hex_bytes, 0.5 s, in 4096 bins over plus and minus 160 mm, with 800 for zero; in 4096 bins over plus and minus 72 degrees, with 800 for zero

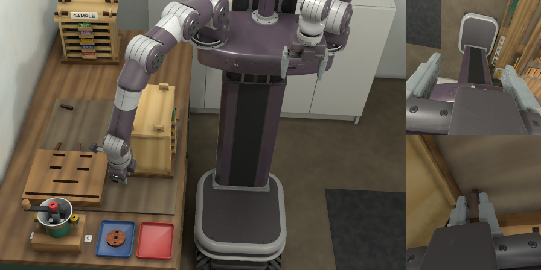R -204 1405 1148, 0 97 26, -22 26 -94, 20. L 321 1044 1252, 0 100 0, -100 0 4, 94. Base. Camera 1457, 3 72 69, 100 -3 0

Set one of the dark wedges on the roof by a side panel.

80780C90B80D814822CA3800800800800800800000800800800
